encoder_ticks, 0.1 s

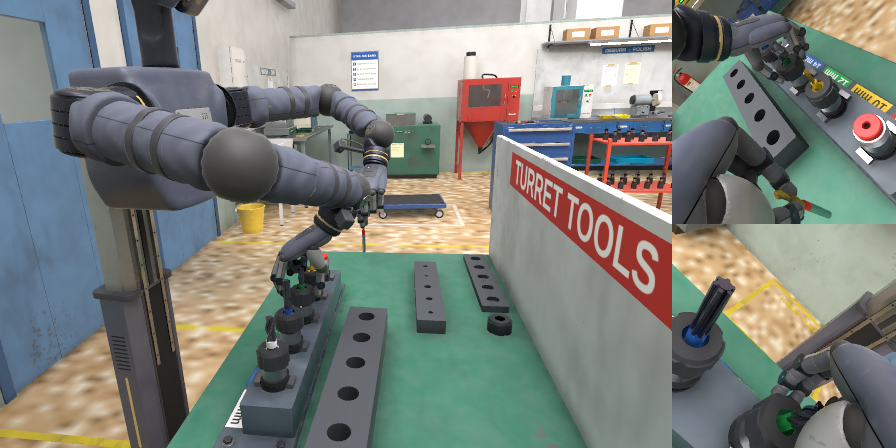R joints 82 20 -106 98 112 -92 -122, 356 -82 121, 0 -1 -100, -95 -30 0, 42, tips 14 17 124, 24 73 126, 6 74 126, -10 40 61, -21 40 55. L joints 95 59 -110 112 118 -50 -57, 429 170 194, 1 0 -100, 7 100 0, 0, tips 15 -37 124, 16 -54 125, 7 -45 63, -10 -43 56, -22 -42 50. Torso joints 810. Base. Camera 646 -811 494, -27 92 -29, 96 27 -4
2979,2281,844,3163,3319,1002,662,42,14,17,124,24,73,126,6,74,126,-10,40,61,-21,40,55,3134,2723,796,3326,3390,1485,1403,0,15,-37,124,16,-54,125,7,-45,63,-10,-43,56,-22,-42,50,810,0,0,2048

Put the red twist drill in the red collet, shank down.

2953,2367,878,3185,3351,1118,853,28,16,36,120,22,62,123,6,63,122,-10,41,58,-21,40,54,3147,2720,802,3412,3373,1471,1418,0,18,-50,119,18,-42,120,6,-44,64,-10,-43,56,-21,-41,51,812,0,0,2048
